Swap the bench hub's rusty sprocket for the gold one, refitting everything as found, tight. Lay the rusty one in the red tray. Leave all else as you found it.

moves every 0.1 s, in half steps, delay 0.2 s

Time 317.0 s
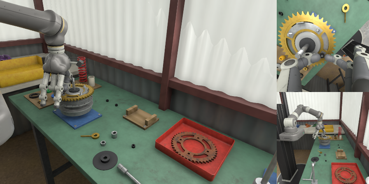C526 R421592427499600500496500400012t500480658i530605672m500516660r470596675e327502409

R502498501500392500500t500501500i500509493r500516490
R502500501501392498500i500509493r500513491e534432469
R499500502501392498500r500510492
R499498502500394500500i500512490r500506495
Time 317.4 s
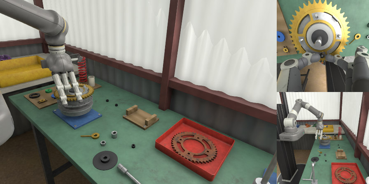C526 R421592428499600500564500423014t500480658i530612668m500517660r470611667e335484403

R502498501500394500500
R502500501500400500500i500508493r500502498
R499500502500438500500
hold
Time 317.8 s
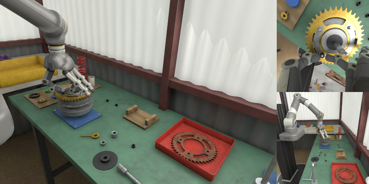C526 R421592428500600500600500495013t500481658i530620662m500517660r470623658e346469395

hold
hold
R501500498t500504500m500496500
R501500498500502500500t500505500m500495500
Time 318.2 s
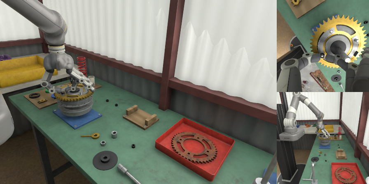C526 R421592428500600500594500533013t500481658i530625657m500517660r470624657e351464392

R501500498500508500500m500495500e488510504
R500500500500520500500t500499500m500495500
R501500498500556500500t500501499m500498499
R501502498500592500500t500503498i500497502m500495497r500497503
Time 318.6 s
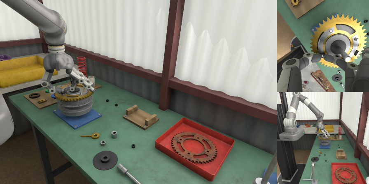C526 R421592428500600500595500531007t500483658i530625657m500514660r470624657e350465392

R499502497500606500500t500504497i500496504r500494505
R499502497500610500500t500505497i500493506m500494497r500493506
R501500498500610500500t500506497i500492506m500493496r500492506e447580539
R501500498500608500500i500493505m500492496r500492506
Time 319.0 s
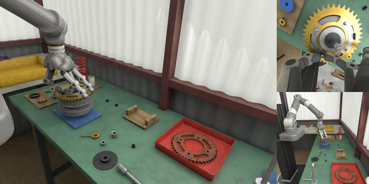C526 R421592428500600500596500471007t500482658i530622659m500513660r470622659e340475398

R500502500500608500500t500507497i500494505r500492505
R499502497500608500500t500507496i500492505m500491495r500493505
R499502497500608500500i500493504m500490495r500493504
R498502499499600502500t500508496i500497502r500494504
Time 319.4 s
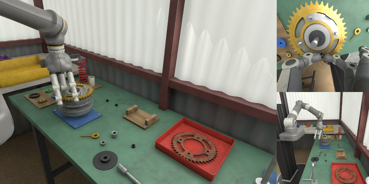C526 R421592428500600500551500414006t500483658i530615665m500512660r470614666e330492406

R501502498499562502500t500508495i500494503m500489494r500494503
R501502498t500509495i500493504m500488493r500495503
Ri500494503m500487493r500495503
Ri500494503m500487492r500495503
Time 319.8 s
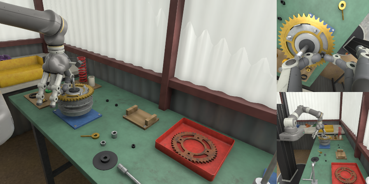C526 R421592428500600500475500403006t500483658i530608670m500513660r470605671e325507410

Rt500507496i500497502m500489494r500497501
Rt500503498i500501500m500496498r500501499
Rt500499500i500503498m500501500r500503498
R501500498500490500500t500498500m500502500
